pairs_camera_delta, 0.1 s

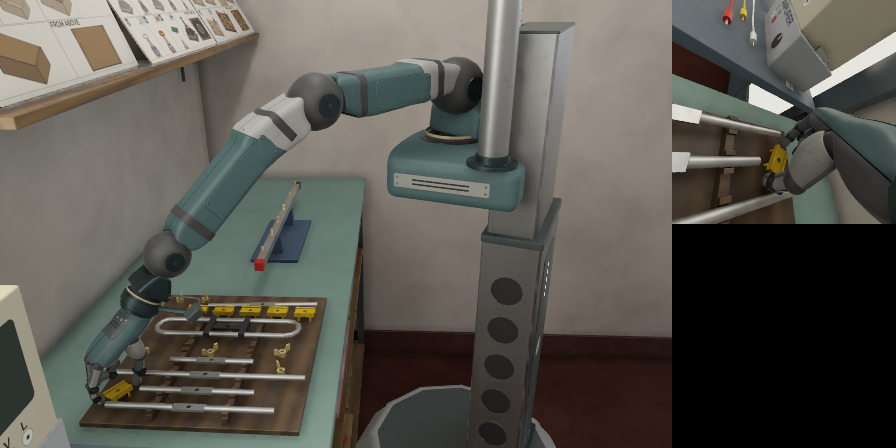R -356 269 915, -9 87 49, -68 30 -67, 30, tips 15 16 124, 15 78 125, 6 44 75. Base. Camera 623, -3 -92 -39

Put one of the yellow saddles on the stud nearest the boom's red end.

position x=+0 y=+4 z=+1 rotation rx=+0.0 ry=+0.0 rz=+0.2 thumb thumb_x=+0 thumb_y=+0 thumb_z=+0 index index_x=+0 index_y=+0 index_z=+0 middle middle_x=+0 middle_y=+0 middle_z=+0 | base forward=+0 left=+0 turn_left=+0.0
